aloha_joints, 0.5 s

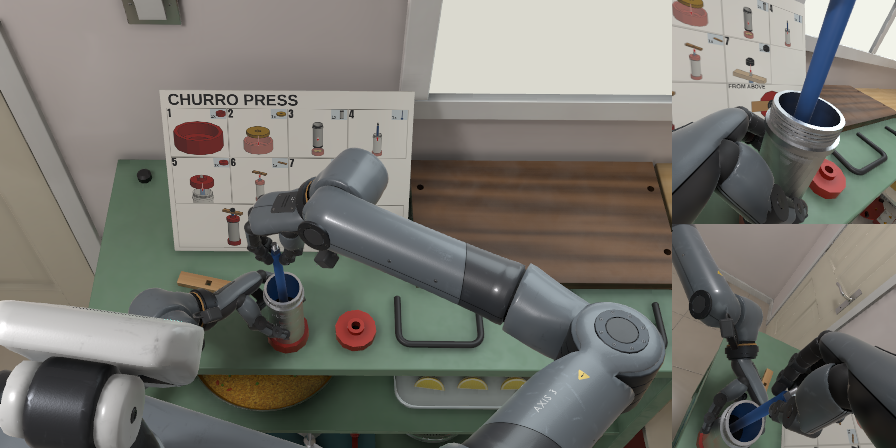R joints 67 47 -71 114 86 -51 -13, 472 62 257, 0 0 -100, 1 100 0, 4, tips 17 36 123, 24 58 124, 6 55 125, -13 42 57. L joints -11 24 -29 109 38 -30 38, 471 53 76, 4 -78 -62, -100 -5 0, 48, tips 17 -14 123, 26 -77 125, 6 -80 125, -14 -43 56. Torso joints 778. Base. Camera -59 -193 1223, 52 17 -84, 31 -95 0
[-0.198, 0.417, -0.512, 1.906, 0.669, -0.516, 0.656, 0.50, 0.017, -0.014, 0.123, 0.026, -0.077, 0.125, 0.006, -0.080, 0.125, -0.014, -0.043, 0.056, 1.177, 0.818, -1.235, 1.992, 1.498, -0.898, -0.220, 0.04, 0.017, 0.036, 0.123, 0.024, 0.058, 0.124, 0.006, 0.055, 0.125, -0.013, 0.042, 0.057, 0.778, 0.000, 0.000, 0.000]

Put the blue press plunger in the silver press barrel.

[-0.197, 0.417, -0.513, 1.902, 0.672, -0.513, 0.654, 0.35, 0.020, -0.040, 0.119, 0.025, -0.063, 0.122, 0.006, -0.065, 0.121, -0.013, -0.042, 0.057, 1.123, 0.782, -1.310, 1.941, 1.424, -0.823, -0.249, 0.00, 0.019, 0.051, 0.118, 0.024, 0.051, 0.122, 0.006, 0.048, 0.121, -0.013, 0.041, 0.058, 0.780, 0.000, 0.000, 0.000]
